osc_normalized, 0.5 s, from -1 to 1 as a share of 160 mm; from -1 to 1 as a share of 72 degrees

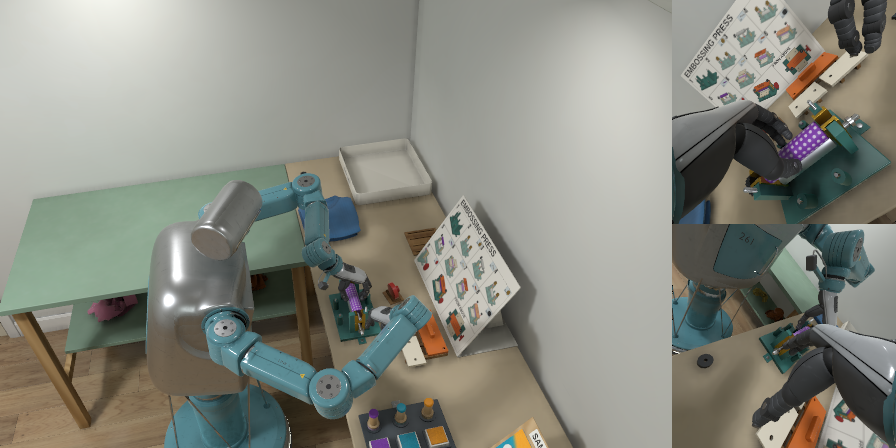R 521 -217 134, -1 0 -100, -34 94 0, 96, tips 15 -12 123, 24 106 124, 7 106 126. L 491 -10 90, 0 1 -100, -100 1 0, 33, tips 15 -23 125, 24 -71 126, 6 -71 126. Base. Camera 218 -1194 1423, 14 75 -65, 98 -21 -3

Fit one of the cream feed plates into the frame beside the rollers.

[0.551, 0.091, -0.353, -0.004, 0.001, -0.243, -1.00, 0.000, 0.000, 0.000, 0.000, 0.000, 0.000, 0.000, 0.000, 0.000, -0.014, 0.376, 0.312, 0.000, -0.003, 0.031, 0.17, 0.000, 0.013, 0.000, 0.000, -0.011, 0.000, 0.000, -0.011, 0.000, 0.000, 0.000, 0.000]
